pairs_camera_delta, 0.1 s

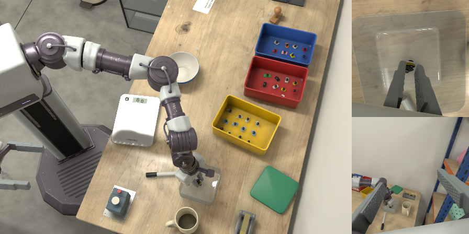R -353 121 1014, 100 7 -3, -7 70 -71, 104. L 85 243 1530, 29 55 79, -62 73 -28, 18. Camera 2401, -8 -41 -91

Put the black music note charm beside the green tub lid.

R: position x=+0 y=+0 z=+0 rotation rx=+0.0 ry=+0.1 rz=+0.0 | L: position x=-10 y=-12 z=+3 rotation rx=+3.8 ry=-2.6 rz=+4.8
